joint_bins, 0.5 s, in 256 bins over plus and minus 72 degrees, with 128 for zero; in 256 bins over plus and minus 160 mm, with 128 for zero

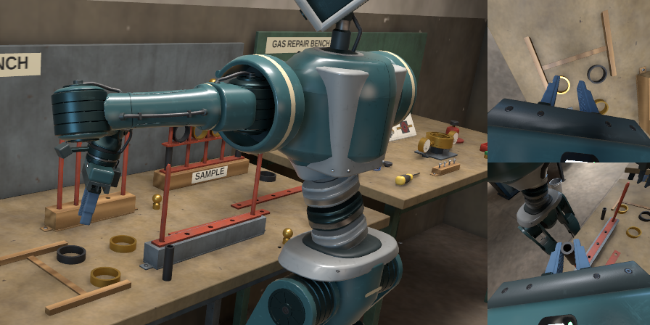R joints 76 59 -78 106 -41 90 -87, 324 -159 303, -58 58 -57, 71 71 0, 20. L joints 86 76 -106 126 -114 79 114, 360 351 152, 11 18 -98, 87 -50 0, 34. Torso joints 435. Base. Camera -726 1133 700, 62 -73 -29, -73 -67 12

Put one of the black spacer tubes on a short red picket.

117 126 122 124 119 121 116 0 128 128 128 128 128 128 128 80 127 128 128 128
